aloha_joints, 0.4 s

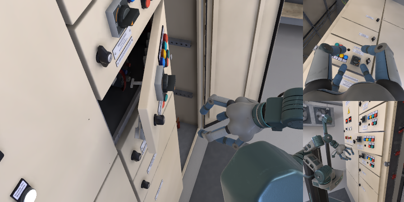R joints 62 -65 -54 125 -49 59 -51, 328 25 1174, 58 43 -69, -39 89 22, 65, tips 0 -41 157, 43 0 158, 0 43 158, -43 0 158. Torso joints 537. Camera -99 298 1933, 60 -16 -78, -40 -91 -12
[1.076, -1.134, -0.949, 2.178, -0.863, 1.027, -0.896, 0.40, 0.000, -0.041, 0.157, 0.043, 0.000, 0.158, 0.000, 0.043, 0.158, -0.043, 0.000, 0.158, 0.537]

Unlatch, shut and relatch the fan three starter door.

[1.014, -1.165, -1.071, 2.186, -0.873, 0.820, -0.830, 0.35, 0.000, -0.040, 0.158, 0.040, 0.000, 0.158, 0.000, 0.040, 0.158, -0.040, 0.000, 0.158, 0.537]
